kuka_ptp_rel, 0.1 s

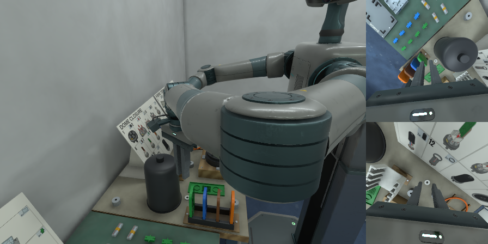R joints 81 15 -98 89 -99 79 48, 605 -9 54, 0 0 -100, 46 -89 0, 33. L joints 100 58 -103 123 -88 83 -60, 501 298 192, 0 0 -100, 83 -56 0, 16. Torso joints 742. Base. Camera 373 785 601, 22 -88 -41, -97 -22 -4

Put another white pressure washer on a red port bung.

R: PTP_REL {A1 -0.85, A2 -0.16, A3 -0.41, A4 -0.73, A5 -0.70, A6 -0.71, A7 -0.35}
